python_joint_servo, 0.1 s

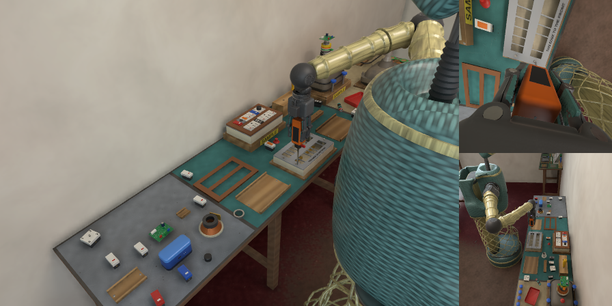R joints 126 83 43 140 -94 -80 -24, 450 -362 198, -2 2 -100, -98 19 3, 42. Torso joints 717. Camera 63 655 933, 46 -65 -61, -84 -54 -6
arm.servo_j([2.207, 1.451, 0.754, 2.435, -1.632, -1.391, -0.426])
arm.gripper.move(0.042)
torso.move(0.717)

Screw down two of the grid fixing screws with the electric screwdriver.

arm.servo_j([2.200, 1.449, 0.747, 2.441, -1.671, -1.388, -0.410])
arm.gripper.move(0.025)
